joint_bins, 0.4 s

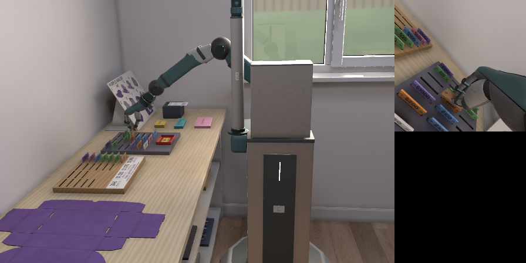R joints -85 41 85 12 -7, 105 689 95, 8 9 -99, -2 100 9, 0, tips 15 38 124, 24 52 126, 6 53 126. Torso joints 532. Base. Camera -1781 90 698, 94 14 -31, 14 -99 -4

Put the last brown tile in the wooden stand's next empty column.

128 128 128 128 128 0 128 128 128 128 128 128 128 128 128 128 39 128 128
